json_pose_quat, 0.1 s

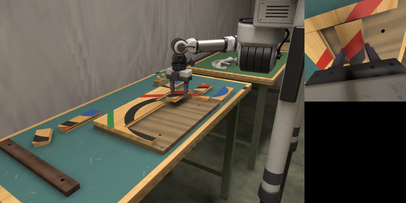R 599 -135 63, 0 -1 -100, -100 1 0, 59. Base. Camera 46 816 488, 55 -74 -39, -81 -59 -3
{"arm": {"position": [0.599, -0.135, 0.063], "rotation": [0.004, 0.705, -0.709, 0.000], "gripper": 0.059}, "base": [0.000, 0.000, 0.000]}

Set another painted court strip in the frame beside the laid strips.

{"arm": {"position": [0.599, -0.135, 0.055], "rotation": [0.001, 0.708, -0.706, 0.003], "gripper": 0.049}}
